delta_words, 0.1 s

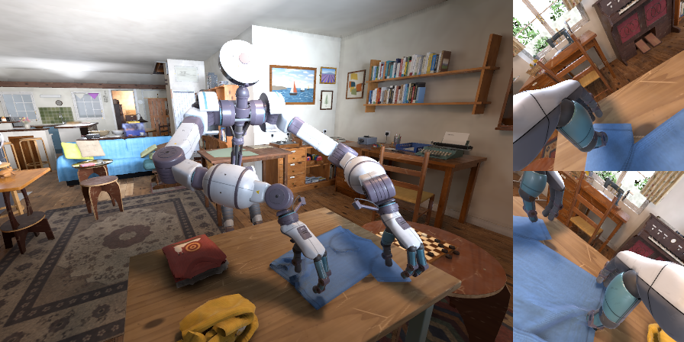R 149 496 585, -1 100 1, 56 1 -83, 67, tips 22 15 153, 29 102 155, 6 103 154. L 440 495 619, 0 100 1, -46 -1 89, 35, tips 21 -30 153, 30 -86 154, 6 -86 154. Base. Camera 1308, 0 27 96, 100 2 0

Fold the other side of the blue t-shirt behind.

R right 6 down 1 near 11 tipaway 0 close 7t500504500i500495500m500495500 L right 0 close 1t500500500i500500500m500500500 B500500500
